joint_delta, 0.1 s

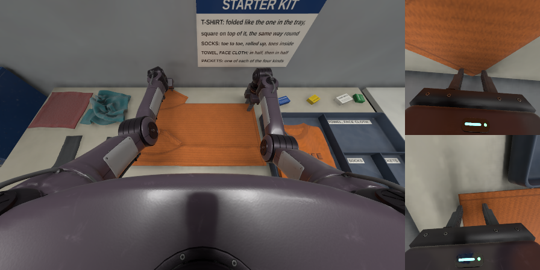R joints 39 4 5 53 -10 -91 -86, 635 -272 17, -1 0 -100, -100 -1 1, 46. L joints 49 -7 13 33 17 -51 -23, 763 218 21, 48 0 -88, 0 100 0, 41. Torso joints 782. Base. Head 0 63. Camera 121 -1 653, 45 0 -89, 0 -100 0

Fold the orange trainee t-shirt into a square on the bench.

R499500498496500505501500 L500501501495497505501500 B500500500 E500500
